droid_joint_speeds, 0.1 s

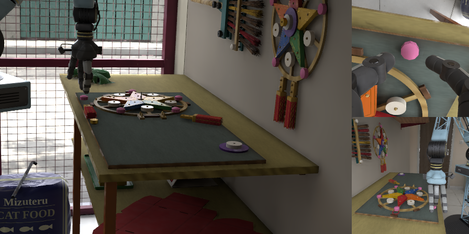R joints 2 34 32 115 -28 39 -20, 602 230 65, 0 0 -100, 38 93 0, 42, tips 0 -34 176, 30 125 157, 0 32 178, -30 124 157. Torso joints 467. Base. Camera -670 -1577 517, 68 69 -25, 72 -69 5

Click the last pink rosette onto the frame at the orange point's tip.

[-0.07, 0.11, -0.09, 0.00, -0.08, -0.10, 0.06, 0.72, 0.000, 0.000, 0.000, 0.000, 0.000, 0.000, 0.000, 0.000, 0.000, 0.000, 0.000, 0.000, 0.000, 0.000, 0.000, 0.00]
